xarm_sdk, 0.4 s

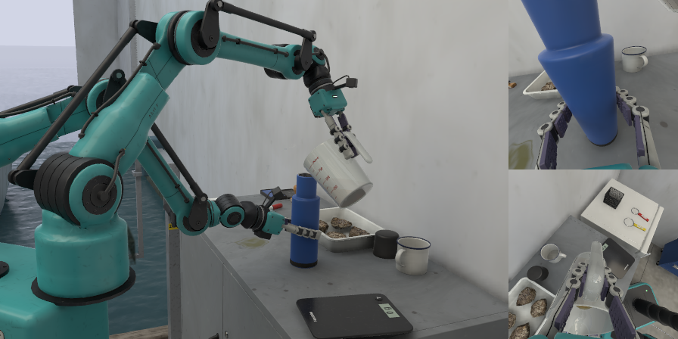R 627 -492 343, -24 -53 -82, -91 41 0, 18. L 684 -370 99, 76 -55 -36, -58 -81 0, 72. Camera -605 -776 590, 89 39 -23, 40 -91 2
right.set_servo_cartesian([626.6, -492.4, 342.8, 179.8, -35.3, -114.1])
right.set_gripper_position(130)
left.set_servo_cartesian([684.3, -369.8, 98.9, 179.5, -69.2, -35.2])
left.set_gripper_position(528)

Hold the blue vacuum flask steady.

right.set_servo_cartesian([633.8, -477.3, 357.8, 179.8, -44.3, -114.2])
right.set_gripper_position(0)
left.set_servo_cartesian([684.0, -370.4, 99.0, 179.6, -69.2, -35.4])
left.set_gripper_position(466)
